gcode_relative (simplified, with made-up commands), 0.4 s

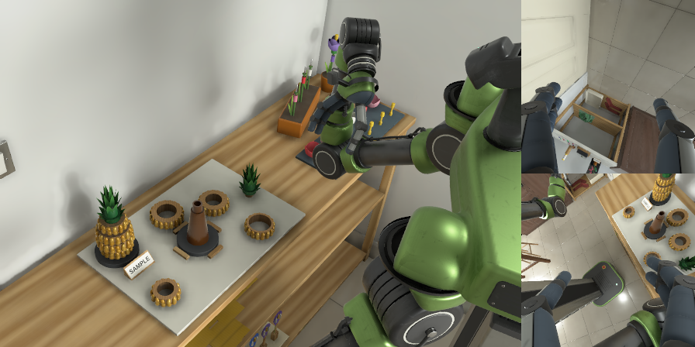R 344 -160 1206, 14 57 -81, 81 -53 -23, 107, tips 0 -63 146, 12 61 146, -12 61 146. L 531 686 872, 33 34 -88, -94 6 -33, 126, tips 0 75 145, 12 -74 147, -12 -74 147. Camera 109 805 1953, 29 -69 -67, -90 -44 7

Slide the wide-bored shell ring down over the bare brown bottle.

T1 G91 G1 X49.4 Y9.0 Z-61.3 A8.2 B-2.4 C-13.7 S107.8
